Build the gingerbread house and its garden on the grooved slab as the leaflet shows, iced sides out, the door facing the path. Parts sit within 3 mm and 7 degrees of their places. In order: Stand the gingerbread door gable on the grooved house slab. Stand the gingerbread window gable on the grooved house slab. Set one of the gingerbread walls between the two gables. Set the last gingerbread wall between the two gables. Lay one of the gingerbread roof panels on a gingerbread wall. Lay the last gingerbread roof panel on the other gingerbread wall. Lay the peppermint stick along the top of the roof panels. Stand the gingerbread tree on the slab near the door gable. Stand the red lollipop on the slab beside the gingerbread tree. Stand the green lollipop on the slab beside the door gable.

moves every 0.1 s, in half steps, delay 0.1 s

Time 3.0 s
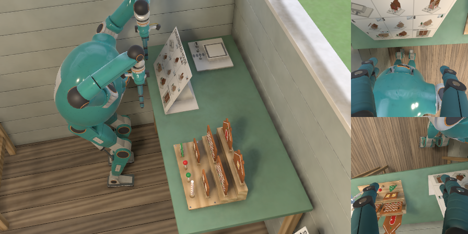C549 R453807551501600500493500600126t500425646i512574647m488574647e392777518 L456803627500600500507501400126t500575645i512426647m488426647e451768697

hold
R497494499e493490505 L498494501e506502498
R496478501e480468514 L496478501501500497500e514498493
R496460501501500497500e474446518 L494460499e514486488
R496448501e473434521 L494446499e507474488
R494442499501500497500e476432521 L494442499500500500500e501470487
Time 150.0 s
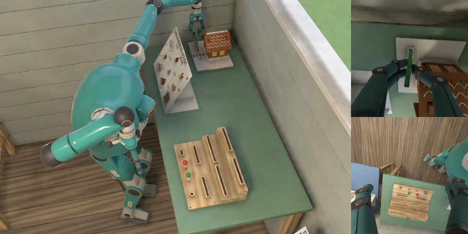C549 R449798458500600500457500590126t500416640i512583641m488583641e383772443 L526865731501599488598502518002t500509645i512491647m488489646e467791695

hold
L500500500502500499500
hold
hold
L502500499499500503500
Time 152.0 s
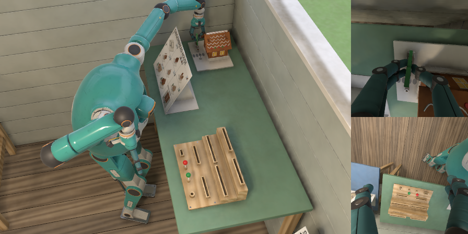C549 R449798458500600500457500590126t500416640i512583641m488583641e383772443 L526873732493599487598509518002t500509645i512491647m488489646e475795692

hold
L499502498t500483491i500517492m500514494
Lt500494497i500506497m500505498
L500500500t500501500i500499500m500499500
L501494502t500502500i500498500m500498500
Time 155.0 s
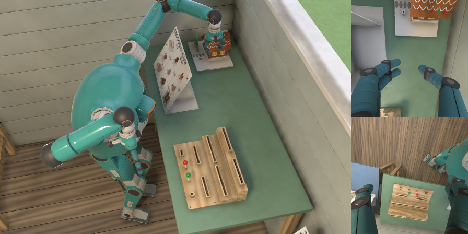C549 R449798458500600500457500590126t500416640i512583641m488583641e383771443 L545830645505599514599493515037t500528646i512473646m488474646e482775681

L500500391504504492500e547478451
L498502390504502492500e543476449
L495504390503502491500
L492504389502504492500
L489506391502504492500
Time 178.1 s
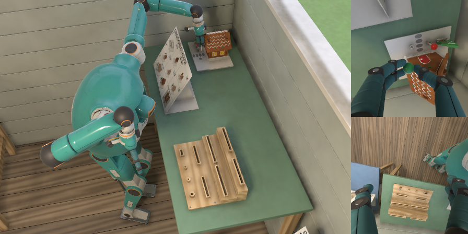C549 R449798458500600500457500590126t500416640i512583641m488583641e383771443 L530851695514598513507486599014t500516645i512485647m488485647e448787698

L502544528502500499500
L501542509
L500526500
L500508500
hold
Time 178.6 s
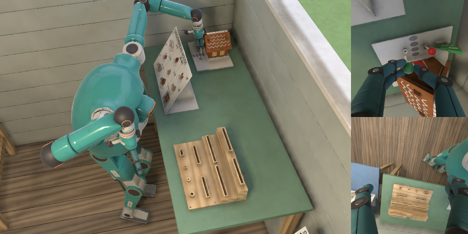C549 R449798458500600500457500590126t500416640i512583641m488583641e383771443 L531860699515598513507486599014t500516645i512485647m488485647e449787698

L500500500
L500502500
L500512500503500501500
L499522498506500501500
L501526497506500501500
L502526499506500501500
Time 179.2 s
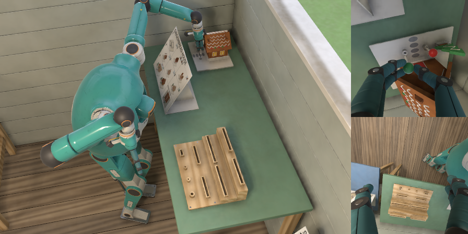C549 R449798458500600500457500590126t500416640i512583641m488583641e383771443 L531864699514598516507482598014t500516645i512485647m488485647e451787698

L500524500506500501500
L500520500
L500516500
L500512500
L500512500
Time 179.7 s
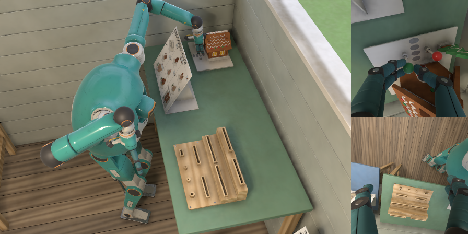C549 R449798458500600500457500590126t500416640i512583641m488583641e383771443 L531869699514597519507480598014t500516645i512485647m488485647e453787698

L500514500
L500514500
L500514500
hold
L500504500
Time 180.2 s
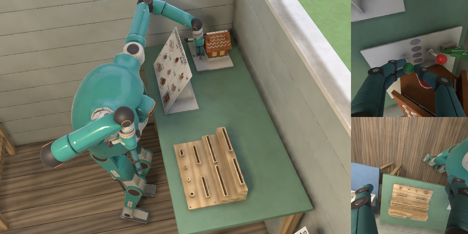C549 R449798458500600500457500590126t500416640i512583641m488583641e383771443 L531872699514597519507480598014t500516645i512485647m488485647e454787698

hold
L500502500
Lt500492497i500507497m500507497
Lt500497499i500502499m500502499
L500500500t500501500i500499500m500499500
Lt500502500i500497500m500497500
L500502500t500503500i500496500m500496500
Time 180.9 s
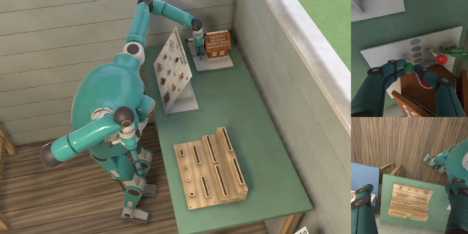C549 R449798458500600500457500590126t500416640i512583641m488583641e383771443 L531872699514597519507480598017t500518645i512484647m488484647e454787698

Lt500504500i500496500m500496500
Lt500509500i500491500m500491500
Lt500507500m500493500
L500498500
L498484497
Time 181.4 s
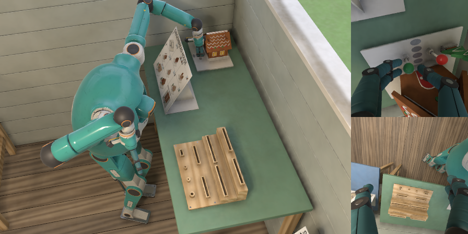C549 R449798458500600500457500590126t500416640i512583641m488583641e383771443 L530872699514597519507480598034t500526646i512475647m488475647e454787698

L495466493
L493450486
L493444478
L494438463e489504502
L498438443
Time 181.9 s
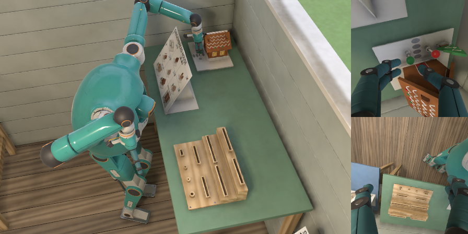C549 R449798458500600500457500590126t500416640i512583641m488583641e383771443 L529859693514597519507480598035t500527646i512474647m488475647e449787698

L506444423
L514454411
L527470404
L534488404
L533522414
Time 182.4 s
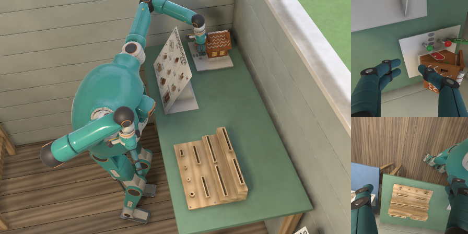C549 R449798458500600500457500590126t500416640i512583641m488583641e383771443 L534848670514597519507480598035t500527646i512474647m488475647e461785695

L528550428
L518556449
L509546467
L504524485
L499508496
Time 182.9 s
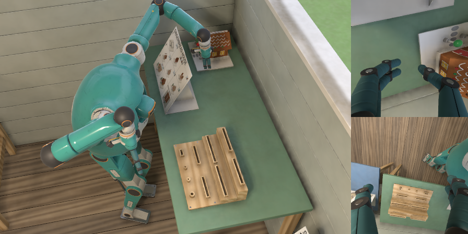C549 R449798458500600500457500590126t500416640i512583641m488583641e383771443 L538860657514597519507480598035t500527646i512474647m488475647e473786691

hold
hold
hold
hold
hold
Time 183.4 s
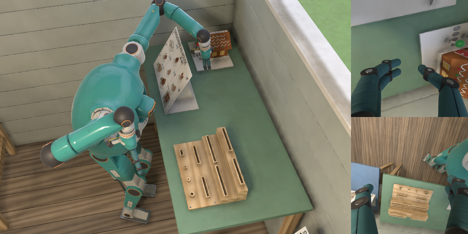C549 R449798458500600500457500590126t500416640i512583641m488583641e383771443 L538860657514597519507480598035t500527646i512474647m488475647e473786691

hold
hold
hold
hold
hold
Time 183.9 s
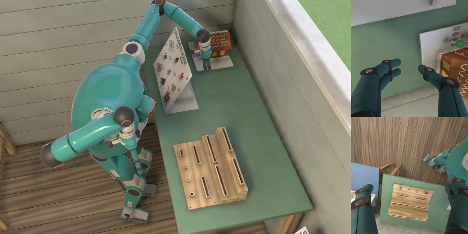C549 R449798458500600500457500590126t500416640i512583641m488583641e383771443 L538860657514597519507480598035t500527646i512474647m488475647e473786691

done
